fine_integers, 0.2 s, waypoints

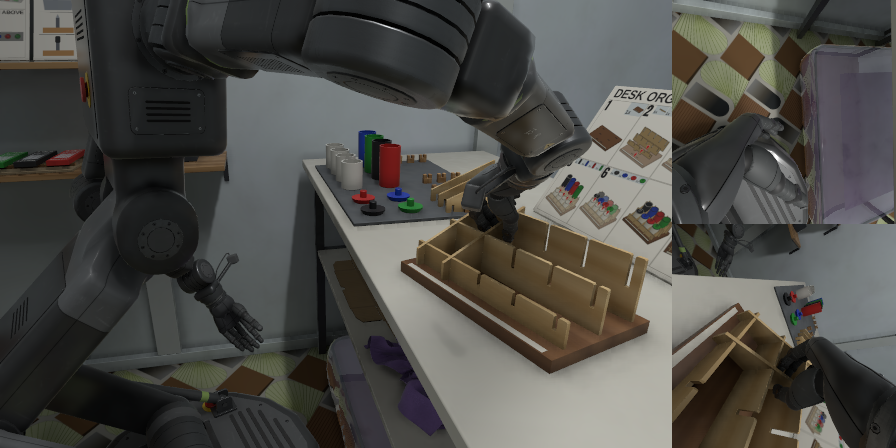R 416 -362 838, 48 4 -88, 6 99 8, 13, tips 15 33 124, 23 60 125, 6 61 125, -10 40 64, -21 39 59. L 218 192 410, 46 -74 -48, -18 -61 77, 96, tips 15 12 123, 21 -106 124, 4 -106 125, -13 -107 122, -28 -104 102. Base. Camera -132 -796 1091, 48 81 -34, 86 -51 -1
41588,-36211,83783,1036,26389,897,1287,1500,3291,12436,2331,6047,12537,609,6109,12474,-958,4038,6443,-2141,3950,5913,21823,19225,40994,21390,592,6335,9600,1506,1201,12308,2110,-10569,12422,398,-10623,12529,-1253,-10689,12155,-2813,-10438,10221,0,0,0

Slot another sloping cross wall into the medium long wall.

41688,-36131,86204,1036,26386,897,1289,1419,3343,12440,2316,6068,12536,607,6117,12472,-959,4038,6524,-2114,3947,5872,21866,19238,40959,21450,635,6323,9600,1502,1194,12310,2112,-10562,12425,395,-10616,12531,-1257,-10692,12153,-2817,-10435,10224,-43,-42,5
